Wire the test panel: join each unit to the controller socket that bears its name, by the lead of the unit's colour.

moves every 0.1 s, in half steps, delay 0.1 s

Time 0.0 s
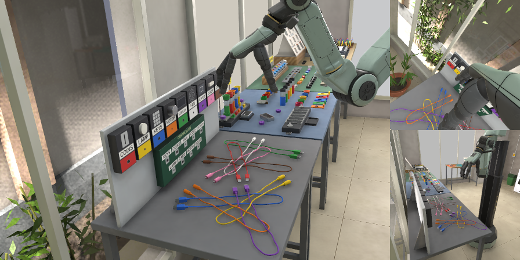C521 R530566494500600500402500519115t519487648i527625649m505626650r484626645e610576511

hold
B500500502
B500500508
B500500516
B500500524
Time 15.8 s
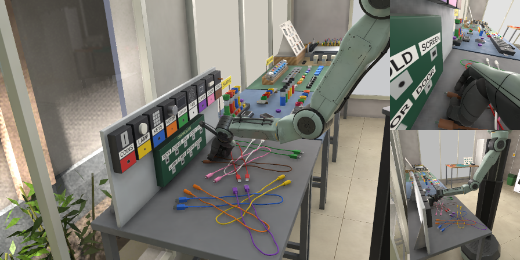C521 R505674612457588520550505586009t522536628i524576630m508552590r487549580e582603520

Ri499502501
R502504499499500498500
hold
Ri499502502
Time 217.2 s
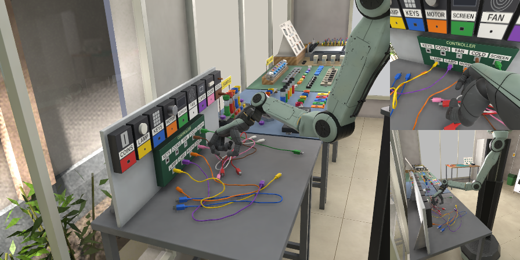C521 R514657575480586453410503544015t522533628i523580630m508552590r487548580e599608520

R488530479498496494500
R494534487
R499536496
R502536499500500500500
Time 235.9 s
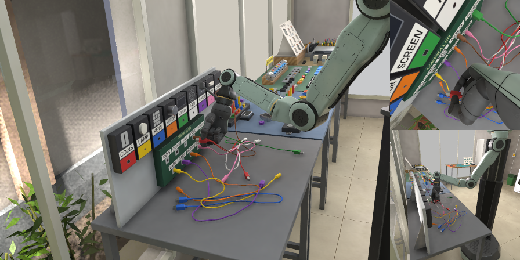C521 R494633560450535421503592539001t522542629i524569632m508554576r486552567e582600529

R464544501465540508500
R466544502472534510500
R467538507482524510500
R471530509491514505500
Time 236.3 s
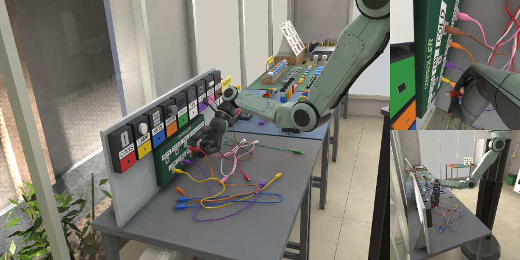C521 R484641561427511433505599511001t522542629i524569632m508554576r486552567e584601528

R479520509
R485512507500502500500
hold
hold
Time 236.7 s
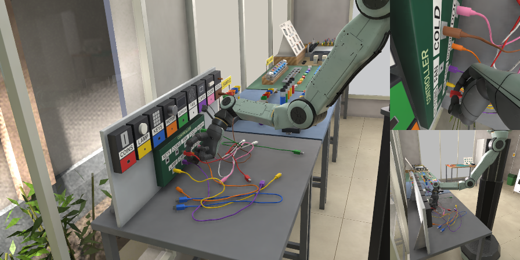C521 R479646563423506437503600506001t522542629i524569632m508554576r486552567e581599530

hold
R500502500
hold
R497500500499502498500
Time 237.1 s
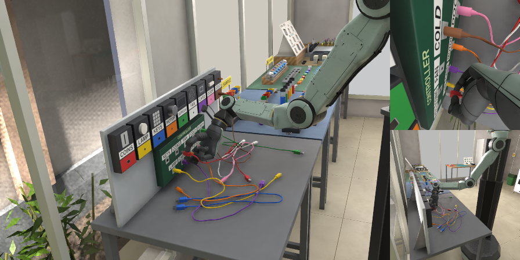C521 R478646563423506437503600506001t522542629i524569632m508554576r486552567e581599530

R496498501493504495500
R493496501490506490500
R488496502487506490500
R487500503488504492500
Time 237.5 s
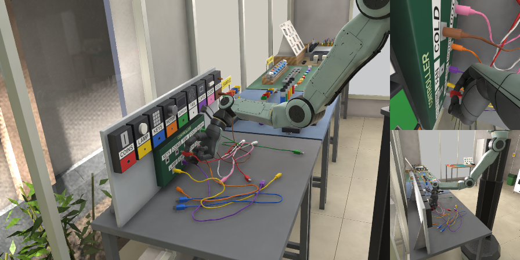C521 R477645564421507439508600501001t522542629i524569632m508554576r486552567e579597532

R487500506
R488498505499502498500
R490498503
R493498504
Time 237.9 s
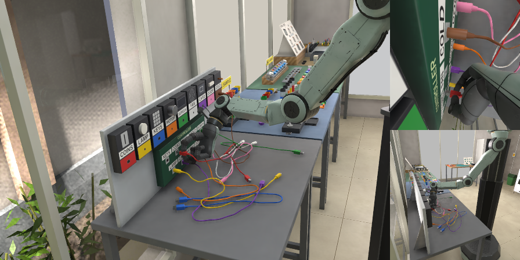C521 R474645565420506440511599496001t522542629i524569632m508554576r486552567e576595534

R496500501
R496500501
hold
hold
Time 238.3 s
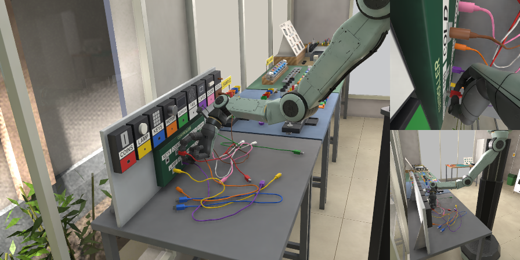C521 R474645565420507440511599496001t521542629i524569632m508554576r486552567e576595535

R495500504t504522488i505478486
R493500504500502500500t506530481i507472479
R489500506t506531480i507471478
R488500507501502502500i507470477
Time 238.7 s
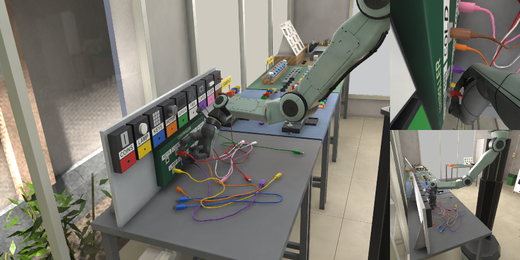C521 R473645565419507441511599496001t521542629i524569632m508554576r486552567e576594535

R485498507t506531479
R484498508
R484498508
R484498508
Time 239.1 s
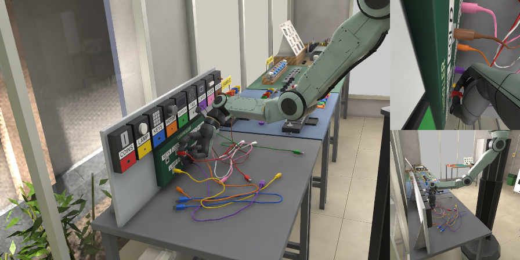C521 R472645566419507442511599496000t518543628i524570632m508554576r486552567e574593536

hold
hold
hold
hold
hold
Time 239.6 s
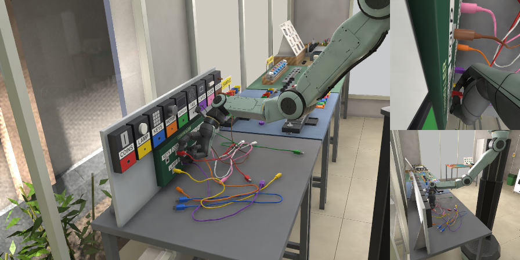C521 R471645566418507443512599495000t518543628i524570632m508554576r486552567e574593536

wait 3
R488500505t508530481i507470477
R491502505t507520488i505479485m500499504r500499504
R493502504t505504497i502495495m500499507r500499506
R498504501t504495500i500505498m500498510r500496509
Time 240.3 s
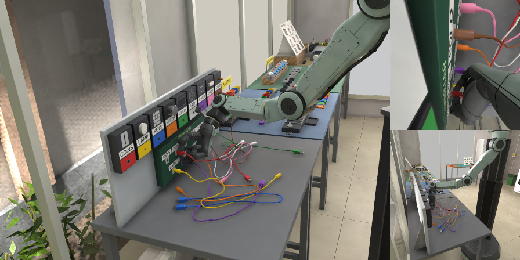C521 R471645566418507443512599495000t519543628i524570632m508553578r486551569e574593536

R506506498t504494501i500506499m500497506r500497509
R513506494t502493501i499506499m500499505r500500509
R522506489t500497501i499506500r500502507
R530506486m500501502r500502505
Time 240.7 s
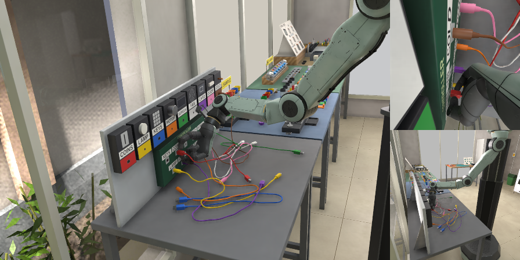C521 R472645565419507442511599497007t523536628i524574630m508551587r486547580e576595534

R525504487t500501500m500501502
R517502489t500501500m500501502
Rr500500498
Rm500501501r500500497
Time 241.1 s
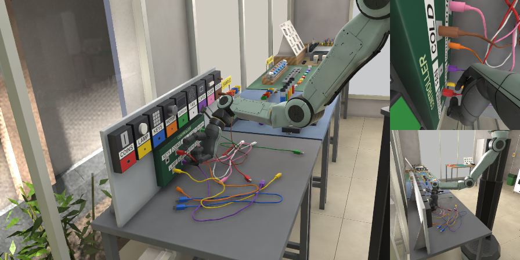C521 R477645563419507442510599497009t522537629i523578630m508552589r486549583e580598531

Ri500499500
Ri500498500
R502500499r500499499
Rt500503500i501496500
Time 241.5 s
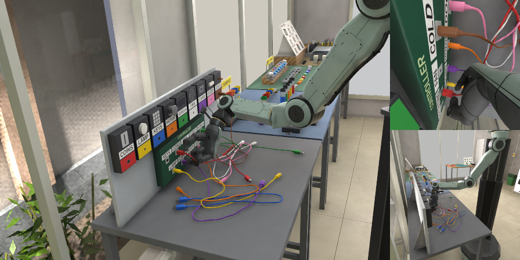C521 R477645563419506442510599497008t523537629i523577631m508552590r486549581e580598531

Ri501495500
Rt500503500i501495500
Ri500495500
Ri500495500
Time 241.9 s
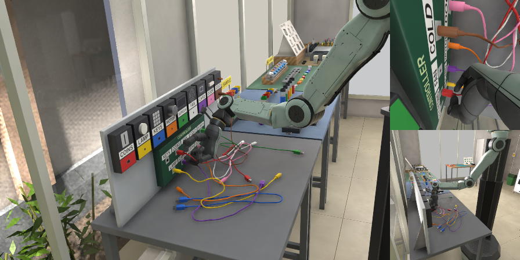C521 R477645563419506442510599497003t523540629i524572631m508552590r486548580e580598531

Rt499503500i500495500
Rt500504500i501495500
Rt500504500i501495500
Rt501504498i501496498m500500499
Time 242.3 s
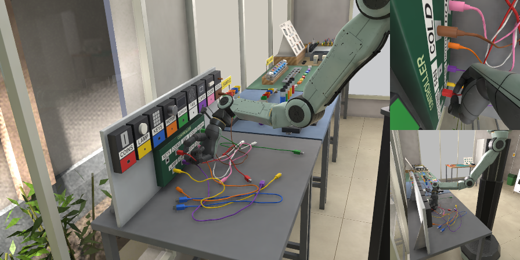C521 R477645563419506442510599497000t522542630i525567632m508552590r486548580e580598531

Rt501513493i502488493m500500497r500501497
Rt503520488i504481487m500499496r500500496
Rt503522487i504480487m500500496
Rm500500496r500500497
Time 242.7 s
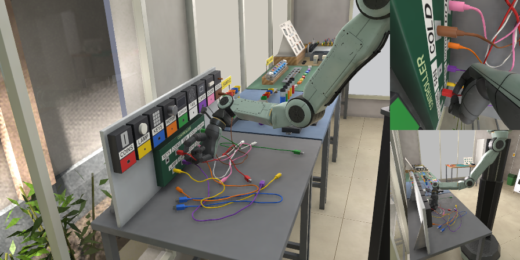C521 R477645563419506442510599497000t522542630i525565630m508552586r486548577e580598531

Ri504481488m500500496r500500497
Rt504521487m500500496r500500497
Rm500500496r500501497
Ri504482488m500500496r500501497
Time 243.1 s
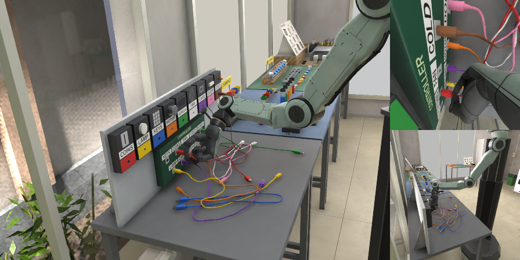C521 R477646563419506442510599497000t521544629i525563630m508552581r486548573e580598531

R497500503
R493498504m500501497r500501497
R489498506
R485496510
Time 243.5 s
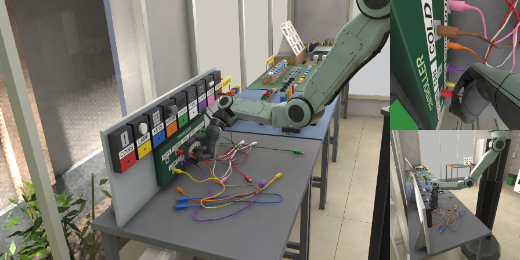C521 R477646563419506441510599496000t521544629i525563630m508553576r486550569e580598532

R480496511m500501499r500502498
R479494512
R476494515
R471494516
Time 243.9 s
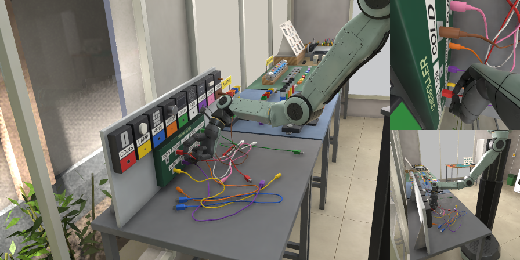C521 R477645564419506441511599496000t521545629i525563630m508554575r486552567e578597533

R470496514
R470498514
R469498513
hold
R469496513
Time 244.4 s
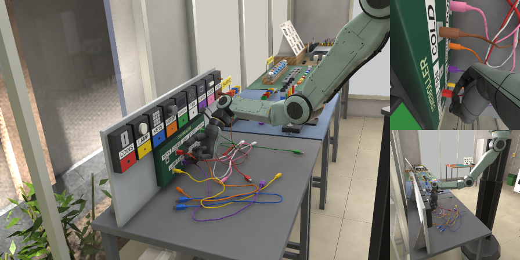C521 R476645564419507442511599496000t521545629i525563629m508554575r486552567e578596533

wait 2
R472494513t504517491i503485492
R476494512t503514493i502487494
R481496508t503512494i502489495
R485498504t503511495i502490496
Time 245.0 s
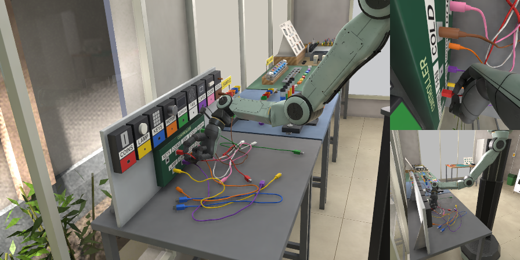C521 R477645564419507442511599496000t521544629i526564630m508554575r486552567e578597533

R490498503t502510495i500491496
R494498502t501510495i499492496
R496498501t501509495
R500500497t502508496i500493497
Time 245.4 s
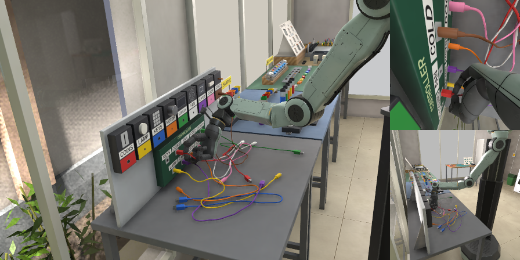C521 R477646564419507442511599496000t521544629i527564630m508554575r486552567e580598531

hold
Rt501507496i500494497
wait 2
Rt501506497i500496498m500500501r500499501
Rt501499499i499504499m500499506r500498505
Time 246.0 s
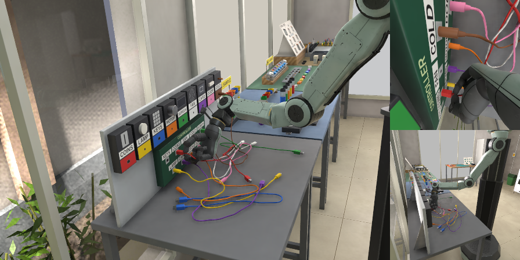C521 R477646563419506442510599497000t521544629i525563630m508554575r486552567e580598531

Rt501491501i498514500m500499507r500497509
Rt501489500i498516500m500499507r500500508
Rt500490500m500500505r500499507
Rt500495499m499501510
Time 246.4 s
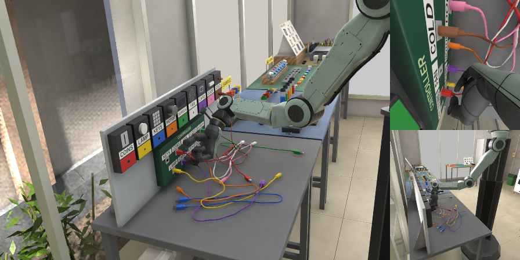C521 R477645563419506441510599497011t522535629i523578630m508552583r486550576e580598531

Ri500503500m499501510r500498503
Rm500501508
Rm500501504r500500501
hold
